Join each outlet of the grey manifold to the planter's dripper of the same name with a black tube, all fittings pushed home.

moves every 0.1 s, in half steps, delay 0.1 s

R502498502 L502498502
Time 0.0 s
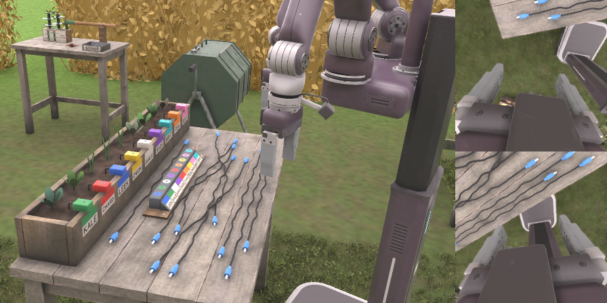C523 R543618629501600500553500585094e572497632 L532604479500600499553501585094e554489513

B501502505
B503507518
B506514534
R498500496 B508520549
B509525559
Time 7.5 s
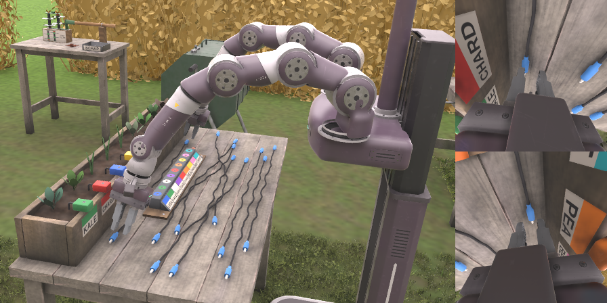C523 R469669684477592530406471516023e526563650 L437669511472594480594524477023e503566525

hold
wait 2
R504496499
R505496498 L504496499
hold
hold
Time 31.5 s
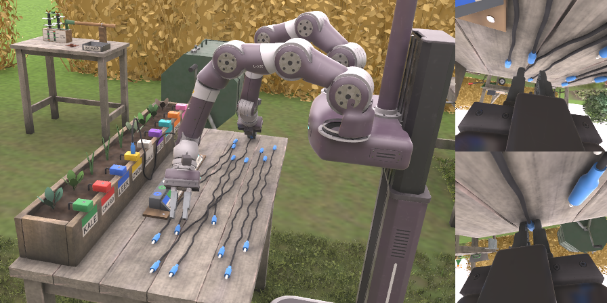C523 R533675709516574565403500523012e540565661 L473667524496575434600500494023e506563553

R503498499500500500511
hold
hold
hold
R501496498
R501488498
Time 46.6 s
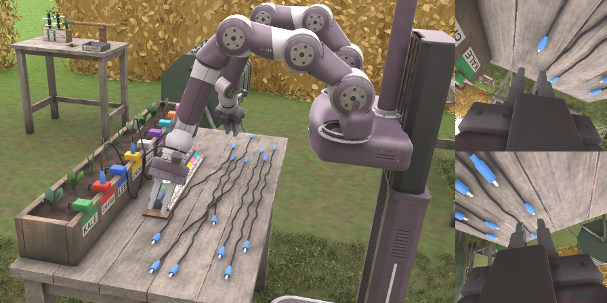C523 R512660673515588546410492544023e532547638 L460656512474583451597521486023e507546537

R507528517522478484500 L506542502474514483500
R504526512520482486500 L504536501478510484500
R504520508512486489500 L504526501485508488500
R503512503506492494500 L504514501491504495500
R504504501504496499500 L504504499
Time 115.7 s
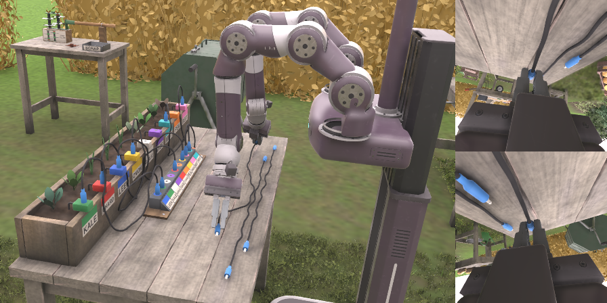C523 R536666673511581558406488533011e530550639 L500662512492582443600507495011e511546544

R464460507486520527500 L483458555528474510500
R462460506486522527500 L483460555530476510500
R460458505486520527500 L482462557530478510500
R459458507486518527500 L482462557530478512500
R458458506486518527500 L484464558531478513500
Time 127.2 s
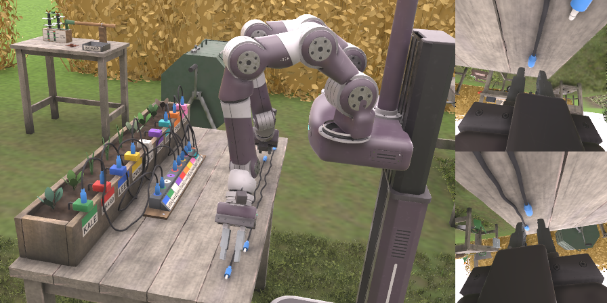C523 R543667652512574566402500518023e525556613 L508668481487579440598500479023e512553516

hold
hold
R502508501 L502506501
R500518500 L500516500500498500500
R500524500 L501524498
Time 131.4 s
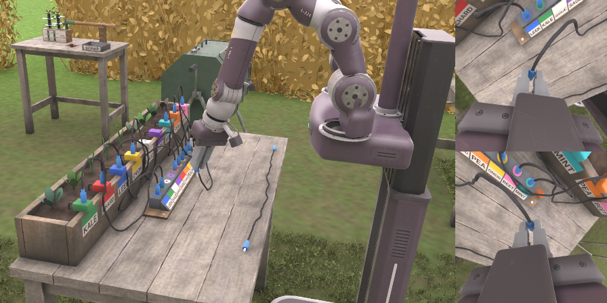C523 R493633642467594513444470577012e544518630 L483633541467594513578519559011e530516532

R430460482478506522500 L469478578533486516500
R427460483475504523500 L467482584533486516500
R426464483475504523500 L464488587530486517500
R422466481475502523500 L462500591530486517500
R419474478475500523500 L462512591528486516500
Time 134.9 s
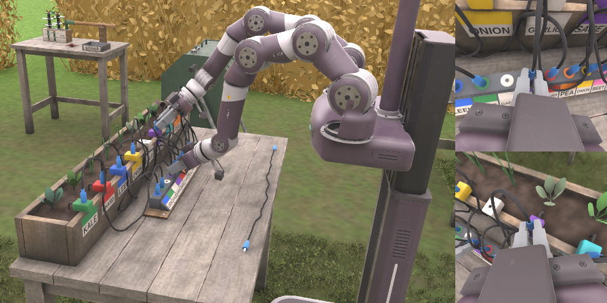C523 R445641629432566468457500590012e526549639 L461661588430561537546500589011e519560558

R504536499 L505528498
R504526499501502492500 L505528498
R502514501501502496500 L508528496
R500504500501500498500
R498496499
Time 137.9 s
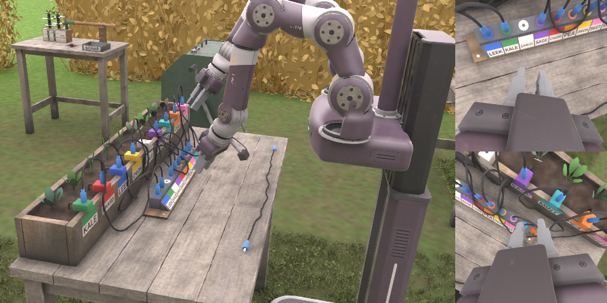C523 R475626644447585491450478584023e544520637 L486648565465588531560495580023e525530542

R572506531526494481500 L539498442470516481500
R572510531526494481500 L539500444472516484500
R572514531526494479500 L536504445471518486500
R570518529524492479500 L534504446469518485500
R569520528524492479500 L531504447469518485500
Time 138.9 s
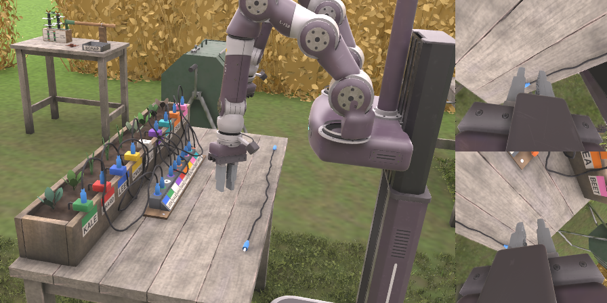C523 R512633661480594526428467562023e549515637 L505650536497599485584510553023e520525542

R562528528519488477500 L526510456472522488500
R563530526519488477500 L525512458472524490500
R563532526517486474500 L525512460474524491500
R560534527516486474500 L522512461475524491500e485532518
R561536525515488476500 L522514461475526491500e482536521
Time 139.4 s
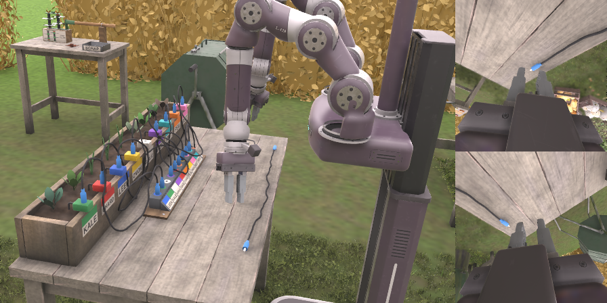C523 R529642669496591541415475547023e545521640 L511653524502592461594512531023e518531546

R561538525515486476500 L522518461476526490500
R558542527513484475500e470556526 L521520463478526490500
R559548525510484476500e464564530 L521524465479528493500
R557554524510484476500 L520528467482530492500
R550558521510484478500 L517532470484530492500
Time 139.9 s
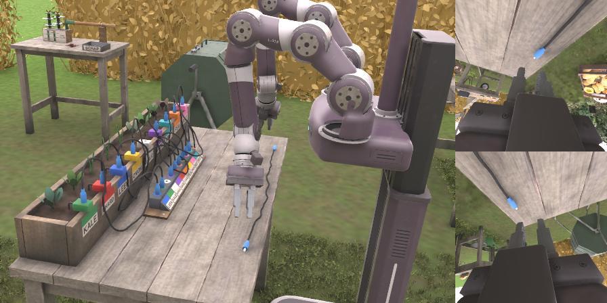C523 R545653676511585552406492532023e538535647 L517659514497581442600507504023e514543550

R541558516508482482500 L512534477485528495500
R528546510506486487500 L509528486491522497500
R515530505505490493500 L506518494497514497500
R508514501 L506508496498506499500
R504504499 L503502497
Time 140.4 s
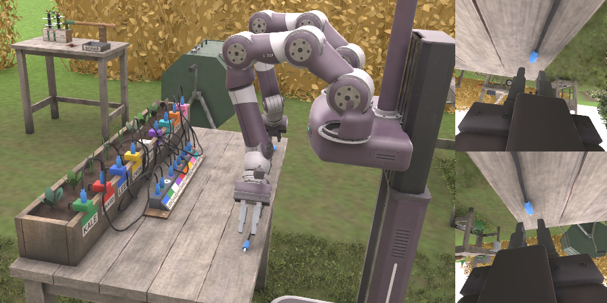C523 R554667681515579560402505519023e533554653 L519667509487575435598500481023e512557553

L501500498500500500500
hold
hold
R501498498
hold
R501498498
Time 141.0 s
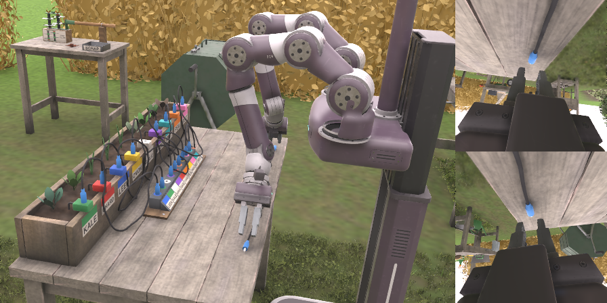C523 R555668681515579560402505518023e533554653 L520668509487574435598500480023e512558553

R501498496
hold
R501498498
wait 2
R500508500 L502508501500502500500
R500518500 L501518503500504500500
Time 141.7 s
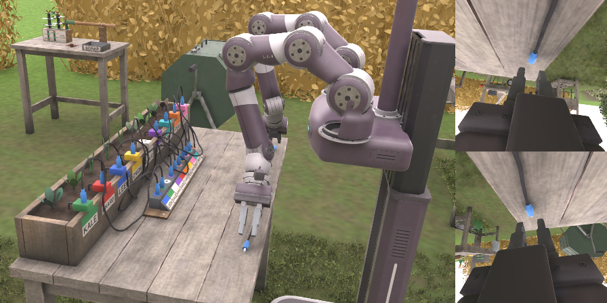C523 R555668681515579560402505518023e533554652 L520668509487574435598500480023e512558553

R503526499 L501526503
R503528499 L501528503500502500500
R501522498 L502524501
R503514499 L502516501
R503506499
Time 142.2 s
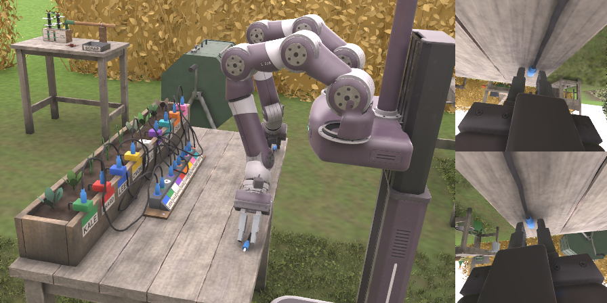C523 R554675681515579560402505518023e531562653 L519675510485574434598500478023e512566555

L503500499
hold
hold
R503498499500500500484 L501500498500500500484
hold
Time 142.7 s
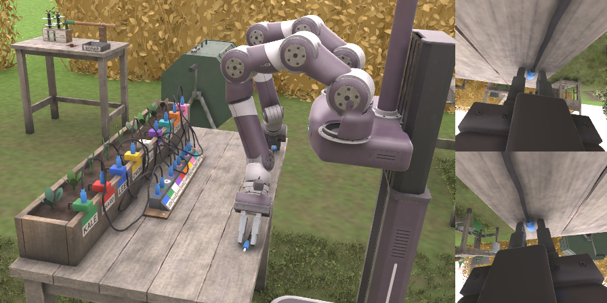C523 R554675681515579560402505518022e531562653 L520675510485574435598500478023e512566555

hold
hold
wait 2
R499492497 L500492500
R495484496500502500500 L499484504502496501500
R483470488499502504500 L493472508504490501500
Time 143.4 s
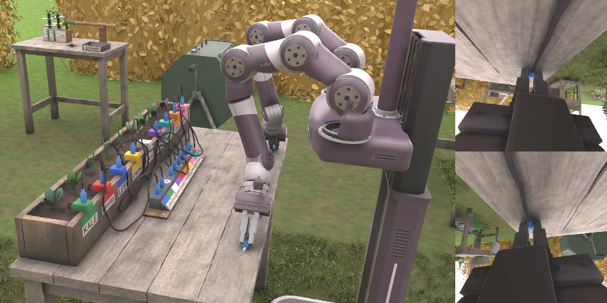C523 R554674680515579560402505519012e531561652 L519674510486575435598500479012e512564555

R470456477495504507500 L487462514508482503500
R452448467494506513500 L483460519510472501500
R439446458492508516500 L481462523513468500500
R432444453489512519500 L479466524516466501500
R430446452488514523500 L479468523518466504500
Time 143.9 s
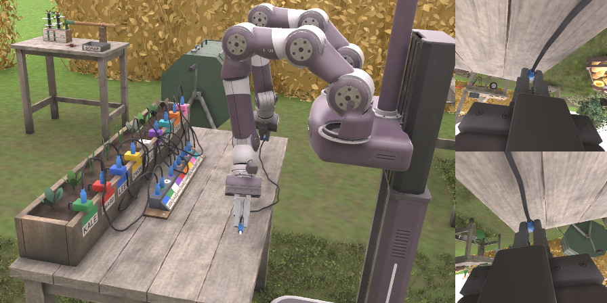C523 R542662672510583555403495524012e531547643 L515664515499580440600503501012e512551553

R428448452485514524500 L481470523520468505500
R430450452483514526500 L481470523521470505500
R431452455483514526500 L479470523523472506500
R431454455483514526500 L481472525525472509500
R434456454480514527500 L481472525526472511500
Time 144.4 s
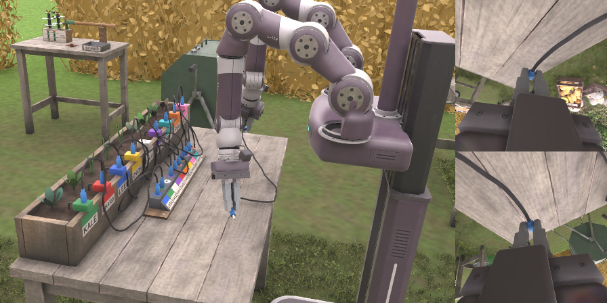C523 R522648659496591542411478539012e536528633 L509656522509591459595504531012e513536545

R435458456478514526500 L479472524526474511500
R435460456479514524500 L478470526528476512500
R435462456479512524500 L477470530527478514500
R435462456477512524500 L474468533526478517500
R435462456475512523500 L472466537524480521500
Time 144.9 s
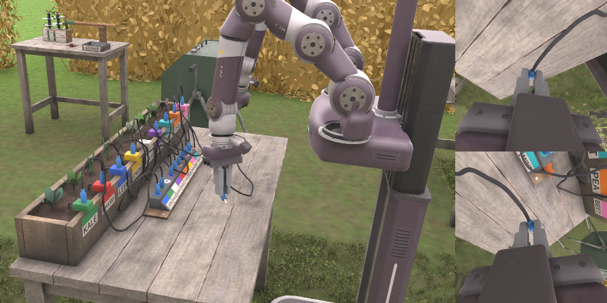C523 R504637646478594526423467555012e542519628 L502648530504599485585505553012e517525537

R433464456475510523500 L469462542523482525500
R431464455475510523500 L465462545521484526500
R431466455473510522500 L461462550517488529500
R431468455473510522500 L458462555517488531500e532482517
R429468454473508522500 L456464561516488533500
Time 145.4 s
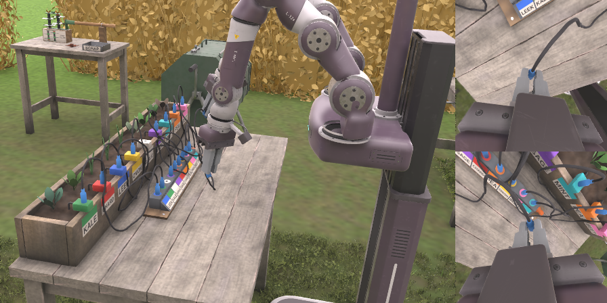C523 R485628634461592507437468571012e544516627 L491637542479598503573513567012e525516536

R429470454471508522500 L452466564516488533500
R427470454471506522500 L449470567519488532500
R426474451472506520500 L446478570522490529500
R424478450472506520500 L443490571524490527500
R422484450471506522500 L443504573528488524500
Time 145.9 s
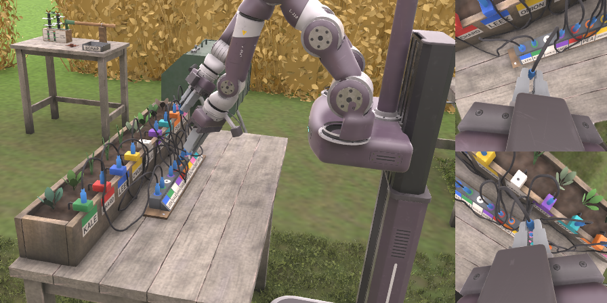C523 R465621620444582487448477582012e541518625 L476629560451586515560520578012e529515543

R422494450469506521500 L444524570529486521500
R424504450470504519500e475528498 L449546563530484517500e456576536
R431524455471504515500 L460568548530484512500
R442544461473506512500 L474582533526484509500
R460552474478506509500 L485580520521486505500
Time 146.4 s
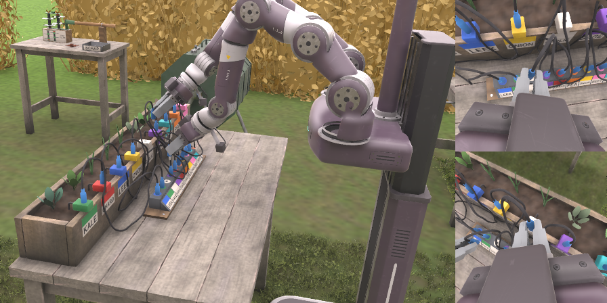C523 R444624606431566470455493589012e531530623 L461641576435571527544507589012e519531552

R479554486485504506500 L494570511514490503500
R493540495493502502500 L501550504
R500524500 L504530501502500501500
L504514499
hold
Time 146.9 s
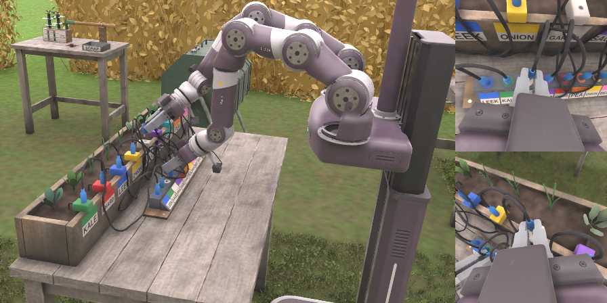C523 R440635603428561466457500590012e524544623 L459655578431566529539501592012e512548556

hold
R502500501
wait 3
R504500501
hold
L502498501
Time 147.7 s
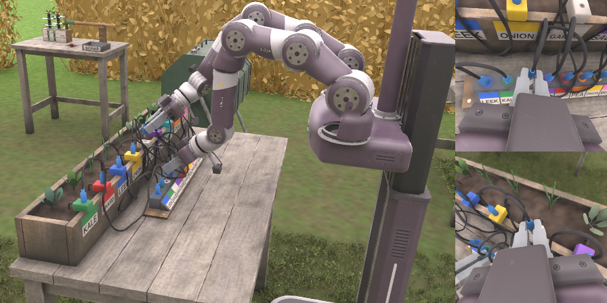C523 R440635604429561466457500590012e524544623 L459655578431567529539500592012e512549556

hold
hold
R505502498 L504506499
R507508498 L504514499
R505512498 L503514499
R503514499 L503512499
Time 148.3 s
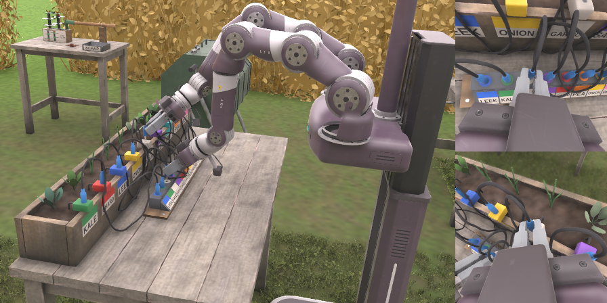C523 R440636604429561466457500590012e524545623 L459657578431567529539500592012e511551557

R502514501 L503514499501500498500
R502512501501500498500 L503514499
R504508499 L504508499
L504508499499500497500
hold
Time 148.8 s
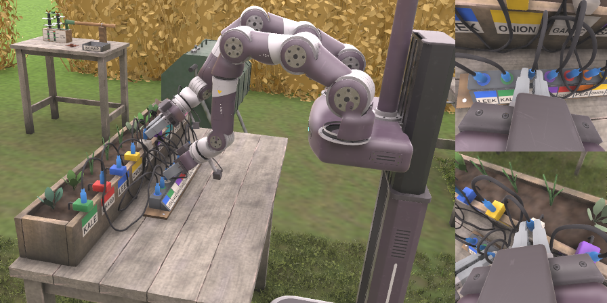C523 R440639604428561466457500590012e523547623 L459660578431567529539500592012e510554557

hold
R504516499501500496500
R506524500502500494500 L502504501
R506526500
R508532501501500492500 L502506501
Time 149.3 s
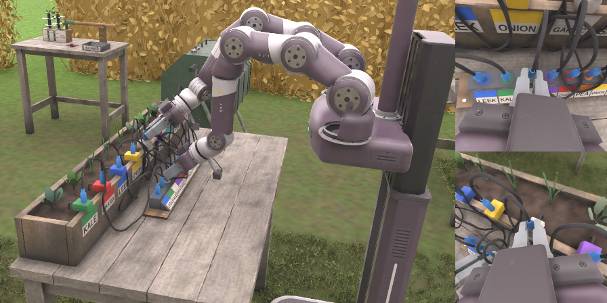C523 R440640604428561466457500590012e522548623 L459660578432567529539500592012e510554557

R508532501 L503512499499500496500
R508530501 L504518499
R508532501503502491500 L505524498498500495500
R508534501 L505526498
L507528498497500490500
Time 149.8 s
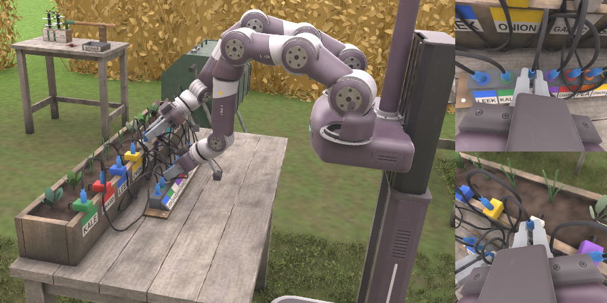C523 R440641604428561466457500590012e522550623 L459661578431566529538500592011e510555557

R506532500 L507530498
R504522499503500492500 L507530498
R502510501501500496500 L507528498497502490500
R502500501501500498500 L510528497
R500494500 L510526497
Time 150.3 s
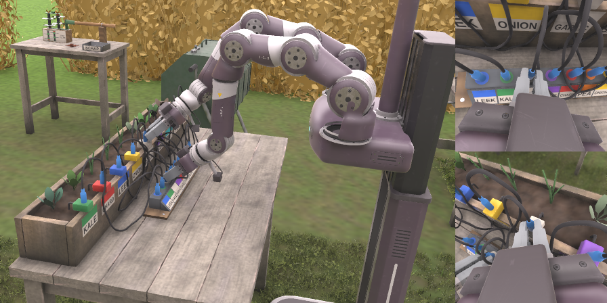C523 R440641604428561466457500591012e522550623 L459662578431566529539500592012e510556557

R501492498500500500500 L507518498496500492500
L504510499498500495500
R503492499 L504502501501500498500
L501494503
L501492503500500500500
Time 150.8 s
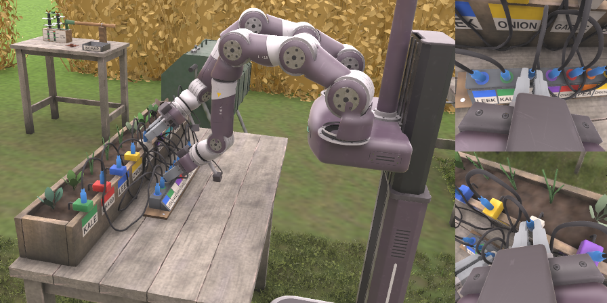C523 R440641604429562467458500591012e522548623 L459662578432567529539500592011e510555557

hold
hold
R503492499499500502511 L501492503501500503512
hold
hold
hold
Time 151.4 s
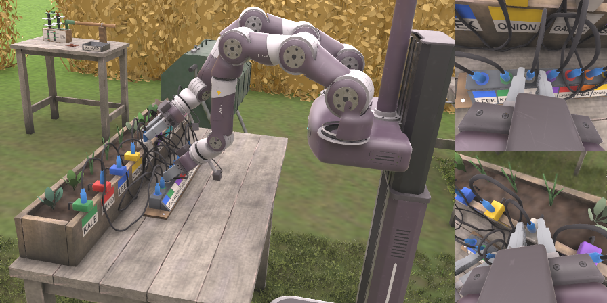C523 R440640603428561466458500591023e522548623 L459661578431567529539500592023e511554557

R504502501 L501500498
R511494504 L508492496
R521484507 L517482493
R532468517 L529466485
R541454527 L534452474
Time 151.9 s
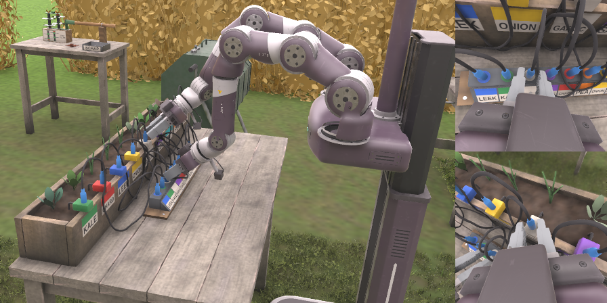C523 R442639604428561466458500591023e523546623 L461659577431567529539500592023e511552557

R544440537 L535440466
R544432545 L530430457
R543432547 L526426454
R538436543 L524432455
R529450533 L516448465
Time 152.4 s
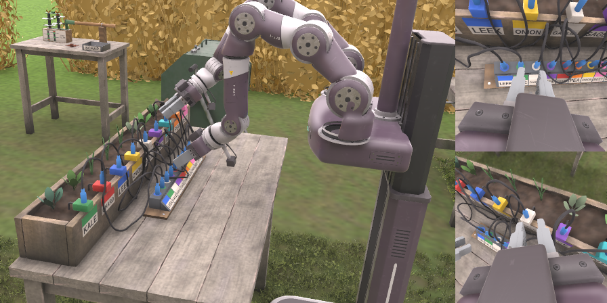C523 R453623615428561467458500591023e533529630 L469642567431567529539500592023e517535549

R518468521 L510466478
R509484511 L506484489
L501496496
hold
hold
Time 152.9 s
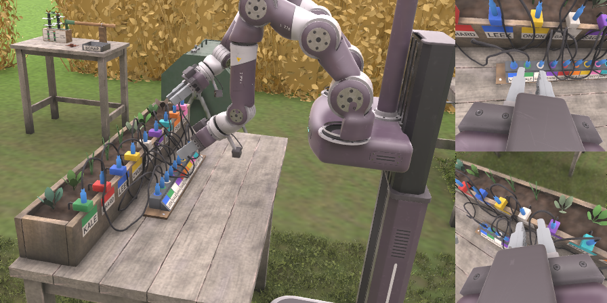C523 R457615621428561466458500591023e538523633 L472635562431567529539500592023e521528543

hold
hold
hold
hold
hold
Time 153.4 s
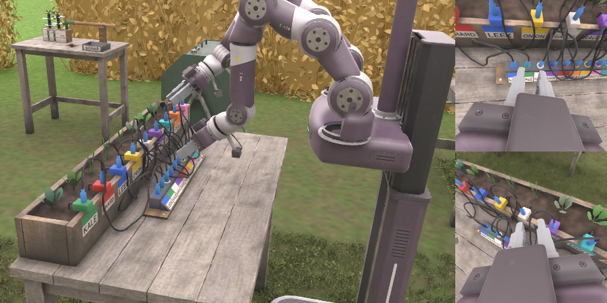C523 R457615621428561466458500591023e539523633 L472635562431567529539500592023e521528543

hold
hold
hold
hold
hold
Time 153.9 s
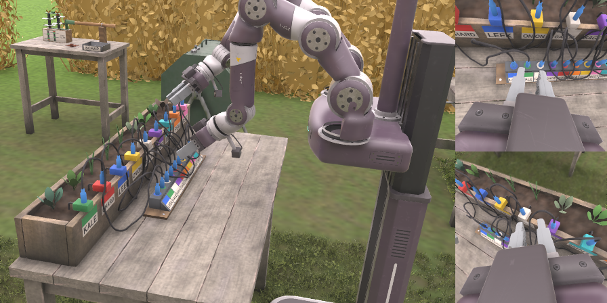C523 R457615621428561466458500591023e539523633 L472635562431567529539500592023e521528543

done
